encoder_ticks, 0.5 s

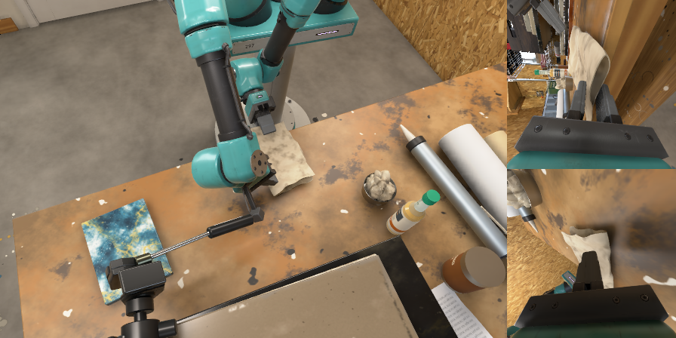R joints 11 51 76 27 64 -30, 676 -269 51, -6 71 -70, 7 -70 -71, 0. L joints -44 75 118 -127 85 80, 513 -218 5, 96 10 -25, -25 -3 -97, 20. Camera 1026 -462 804, -45 19 -88, 29 96 6
2169,2634,2911,2352,2778,1711,0,1542,2899,3385,608,3020,2955,20

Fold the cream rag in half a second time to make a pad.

2169,2634,2911,2352,2778,1711,0,1539,2892,3388,611,3017,2952,0
